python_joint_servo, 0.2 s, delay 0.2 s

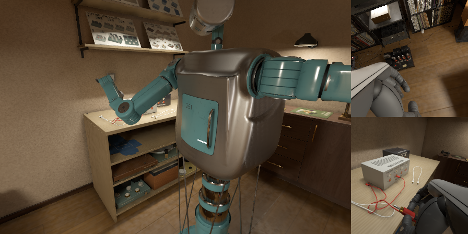R joints 56 4 67 102 100 78 -98, 262 -684 1023, 17 -52 -83, -95 -30 0, 2, tips 18 34 106, 19 56 107, 6 45 63. L joints 100 106 -94 106 -103 84 -56, 337 595 1027, 43 -33 -84, 38 -78 50, 12, tips 17 -28 106, 17 -66 108, 6 -44 74. Torso joints 346. Base. Camera 525 479 1276, -51 -81 -29, -85 53 1
right.servo_j([0.977, 0.068, 1.170, 1.784, 1.750, 1.370, -1.711])
right.gripper.move(0.002)
right.move_thumb(0.018, 0.034, 0.106)
right.move_index(0.019, 0.056, 0.107)
right.move_middle(0.006, 0.045, 0.063)
left.servo_j([1.752, 1.848, -1.645, 1.848, -1.804, 1.464, -0.973])
left.gripper.move(0.012)
left.move_thumb(0.017, -0.028, 0.106)
left.move_index(0.017, -0.066, 0.108)
left.move_middle(0.006, -0.044, 0.074)
torso.move(0.346)
base.move(0.000, 0.000, 0.000)

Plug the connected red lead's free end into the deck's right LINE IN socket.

right.servo_j([0.978, 0.066, 1.168, 1.787, 1.747, 1.372, -1.712])
right.gripper.move(0.000)
right.move_thumb(0.019, 0.041, 0.103)
right.move_index(0.020, 0.049, 0.104)
left.servo_j([1.751, 1.846, -1.648, 1.843, -1.804, 1.460, -0.976])
left.move_thumb(0.017, -0.028, 0.107)
left.move_middle(0.006, -0.044, 0.073)
base.move(0.001, 0.000, 0.000)
